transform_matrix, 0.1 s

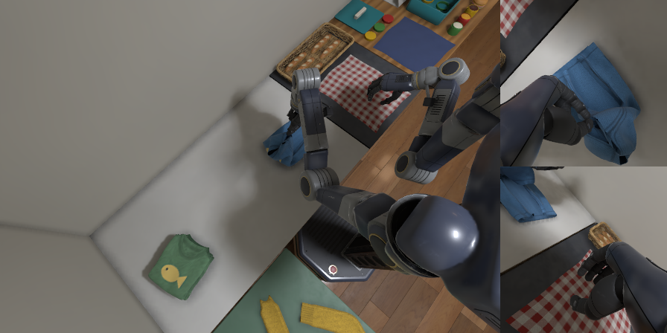R 311 -301 118, 13 5 -99, 93 35 14, 32, tips 15 24 124, 21 70 125, 4 70 125, -13 71 122, -28 73 109. L 466 20 110, 4 63 -78, 5 77 63, 0, tips 16 -40 123, 17 -54 124, 7 -45 63, -10 -43 56, -22 -42 51. Base. Camera 247 420 930, 27 -23 -94, -72 -69 -4
right matrix: -0.349 0.928 0.129 0.311 0.937 0.345 0.048 -0.301 0.000 0.138 -0.990 0.118; gripper: 0.032; thumb: 0.015 0.024 0.124; index: 0.021 0.070 0.125; middle: 0.004 0.070 0.125; ring: -0.013 0.071 0.122; little: -0.028 0.073 0.109
left matrix: -0.998 0.052 0.039 0.466 0.065 0.774 0.630 0.020 0.002 0.631 -0.776 0.110; gripper: 0.000; thumb: 0.016 -0.040 0.123; index: 0.017 -0.054 0.124; middle: 0.007 -0.045 0.063; ring: -0.010 -0.043 0.056; little: -0.022 -0.042 0.051
base: 0.000 0.000 0.000

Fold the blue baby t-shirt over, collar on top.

right thumb: 0.015 0.023 0.124; index: 0.021 0.071 0.125; middle: 0.004 0.071 0.125
left matrix: -0.997 0.055 0.049 0.464 0.073 0.735 0.674 0.002 0.001 0.676 -0.737 0.098; thumb: 0.017 -0.051 0.119; index: 0.018 -0.045 0.120
